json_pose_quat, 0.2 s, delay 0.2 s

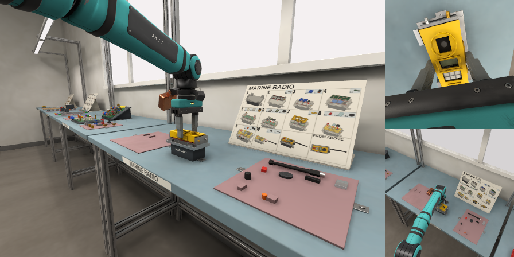R 670 235 83, 0 0 -100, -100 -6 0, 58. Camera 277 -254 216, 64 75 -18, 76 -65 -1
{"arm": {"position": [0.670, 0.235, 0.083], "rotation": [0.000, 0.728, -0.685, -0.002], "gripper": 0.058}}

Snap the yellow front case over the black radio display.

{"arm": {"position": [0.670, 0.235, 0.079], "rotation": [0.003, 0.730, -0.683, -0.003], "gripper": 0.046}}
